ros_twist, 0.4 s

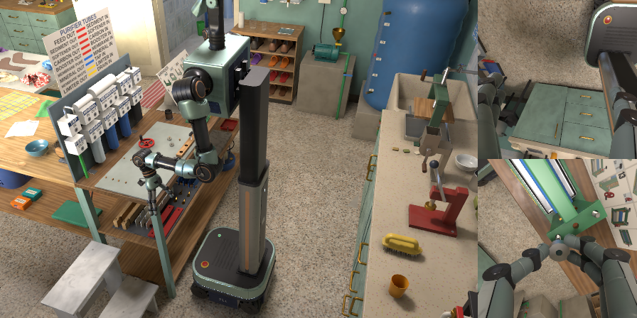R 400 -716 252, 0 0 -100, 90 -44 0, 17, tips 0 -18 145, 12 16 146, -12 18 147. L 223 311 77, -36 17 -92, -5 -99 -16, 126, tips 0 75 145, 12 -74 147, -12 -74 147. Base. Camera -515 1336 1293, 26 -74 -62, -94 -33 -1

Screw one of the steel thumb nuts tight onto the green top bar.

right_twist: {linear: {x: 0.000, y: 0.001, z: -0.046}, angular: {x: 0.00, y: 0.00, z: -0.02}}
right_gripper: {position: 0.003}
right_thumb: {thumb_x: 0.000, thumb_y: 0.000, thumb_z: 0.000}
right_index: {index_x: 0.000, index_y: 0.000, index_z: 0.000}
right_middle: {middle_x: 0.000, middle_y: 0.000, middle_z: 0.000}
left_twist: {linear: {x: 0.000, y: 0.000, z: 0.000}, angular: {x: 0.00, y: 0.00, z: 0.00}}
left_gripper: {position: 0.126}
left_thumb: {thumb_x: 0.000, thumb_y: 0.000, thumb_z: 0.000}
left_index: {index_x: 0.000, index_y: 0.000, index_z: 0.000}
left_middle: {middle_x: 0.000, middle_y: 0.000, middle_z: 0.000}
cmd_vel: {linear: {x: 0.000, y: 0.000}, angular: {z: 0.000}}
